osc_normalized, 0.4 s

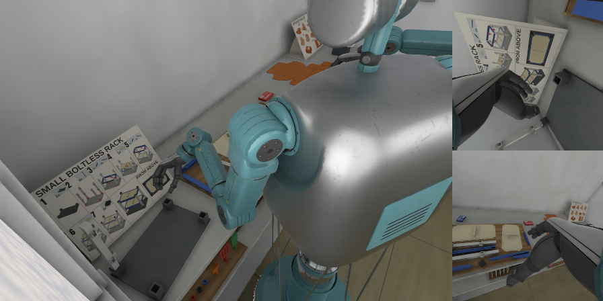R 411 -299 355, 8 39 -92, 99 -15 2, 96, tips 15 -12 123, 21 106 124, 4 106 125. L 349 444 143, -53 49 -69, -75 -65 11, 32, tips 15 -24 125, 21 -71 126, 4 -71 125. Base. Camera -315 437 835, 71 -25 -65, -38 -92 -6

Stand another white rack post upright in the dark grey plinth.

[0.000, 0.000, 0.000, 0.000, 0.000, 0.000, -1.00, 0.000, 0.000, 0.000, 0.000, 0.000, 0.000, 0.000, 0.000, 0.000, 0.000, 0.000, 0.000, 0.000, 0.000, 0.000, 0.33, 0.000, 0.000, 0.000, 0.000, 0.000, 0.000, 0.000, 0.000, 0.000, 0.192, -0.343, -0.178]
